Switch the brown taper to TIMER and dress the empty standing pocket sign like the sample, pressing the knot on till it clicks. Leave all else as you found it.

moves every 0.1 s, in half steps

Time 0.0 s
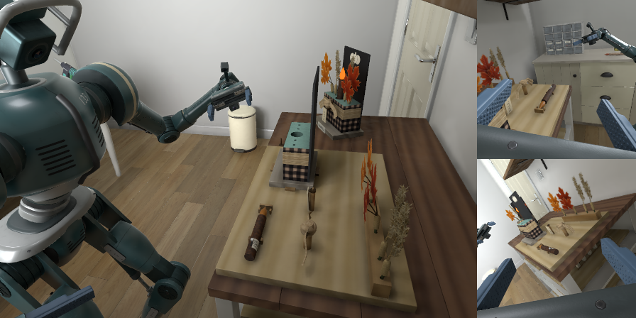C530 R455590306576507565561528426110e359625305 L487582460502507400406533501110e423618514

hold
R500496500 L500496500
R500484500e500484500 L500486500e500484500
R500470500e500468500 L500470500e500468500
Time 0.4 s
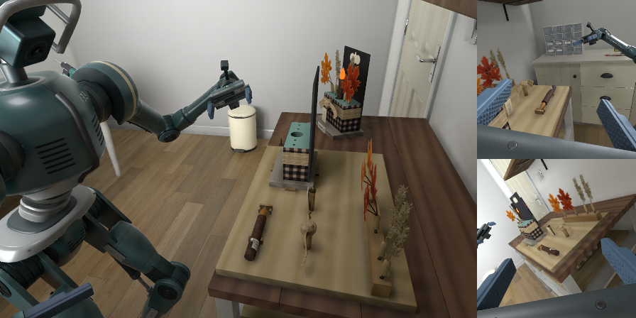C530 R455588306576507565561528426110e359624305 L487580460502507400406533501110e423617515

R500456500e500458500 L500456500e500458500
R500448500e501454496 L500448500e503454502
R500446500e501454496 L500446500e503452502
R500454500e501456498 L500454500e502456501
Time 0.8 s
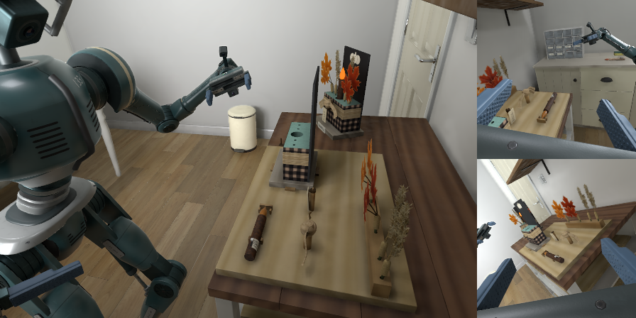C530 R455577306576507565561528426110e359614304 L487569460502507400406533501110e424607515

R500460500e499458502 L500460500e498458499
R500458500e499456502 L500458500e498458499
R500458500e500458500 L500458500e500456500
R500458500e500458500 L500458500e500458500
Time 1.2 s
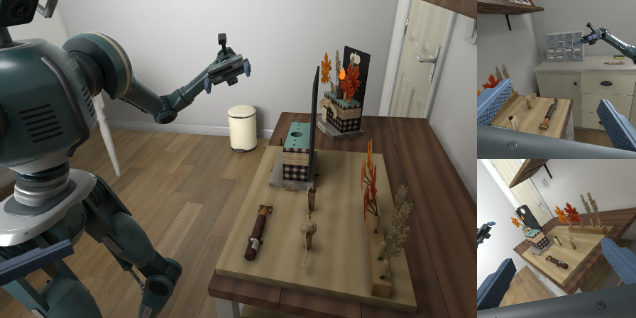C530 R455568306576507565561528426110e359605304 L487560460502507400406533501110e424598515

R500458500e500458500 L500458500e500458500
R500460500e499460502 L500460500e498460499
R500470500e498462506 L500468500e495462497
R500484500e498476506 L500484500e495476497
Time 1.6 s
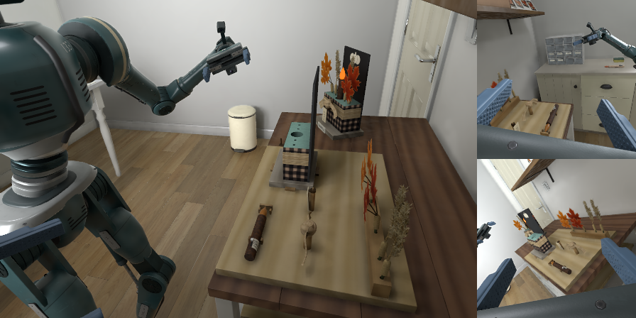C530 R455561306576507565561528426110e359596305 L487553460502507400406533501110e423589515

R500496500
hold
hold
hold
hold
